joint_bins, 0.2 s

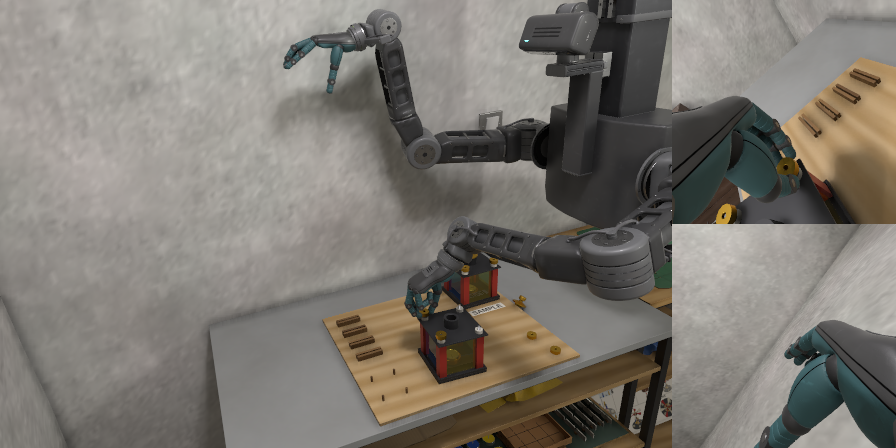R joints 88 13 -10 81 11 -94 8, 666 -286 709, 59 -5 -81, 80 -7 59, 96, tips 15 -12 123, 21 106 124, 4 106 125, -13 107 122. L joints 84 24 -101 106 43 -72 84, 513 -21 147, 1 0 -100, -99 17 -1, 17, tips 15 -31 124, 24 -62 125, 6 -63 125, -10 -42 59. Torso joints 358. Base. Camera 970 881 830, -25 -88 -39, -94 31 -10

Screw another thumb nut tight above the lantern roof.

128 128 128 128 128 128 128 255 128 128 128 128 128 128 128 128 128 128 128 128 133 144 124 126 155 185 43 5 129 127 127 128 128 127 128 128 128 128 128 127 128 128 128 128
